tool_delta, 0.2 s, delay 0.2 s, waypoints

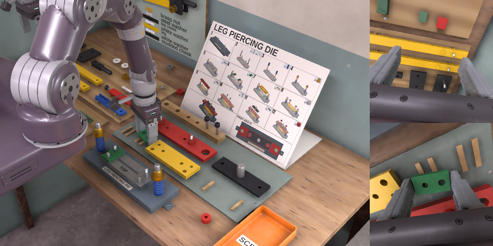R -119 914 1132, 0 100 -1, -54 0 84, 61. L -519 772 1508, 0 100 0, -71 0 71, 94. Base. Camera 934, 0 61 79, 100 0 0

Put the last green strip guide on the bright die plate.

R500500500500500498460 L500500500500500500500 B500500500
